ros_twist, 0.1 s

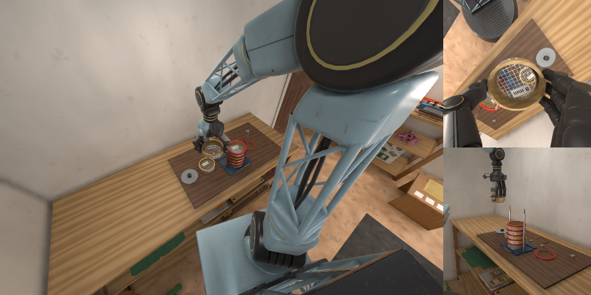R 507 79 332, 0 1 -100, 49 87 0, 106, tips 0 -67 176, 30 57 178, 0 62 178, -30 55 178. Head -17 48. Camera 16 180 884, 64 -20 -74, -29 -96 0

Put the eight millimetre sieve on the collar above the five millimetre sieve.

twist: {linear: {x: 0.104, y: -0.208, z: 0.045}, angular: {x: 0.04, y: 0.00, z: -0.22}}
gripper: {position: 0.091}
thumb: {thumb_x: 0.000, thumb_y: 0.000, thumb_z: 0.000}
index: {index_x: 0.000, index_y: 0.000, index_z: 0.000}
middle: {middle_x: 0.000, middle_y: 0.000, middle_z: 0.000}
ring: {ring_x: 0.000, ring_y: 0.000, ring_z: 0.000}
head: {pan: 0.00, tilt: 0.00}
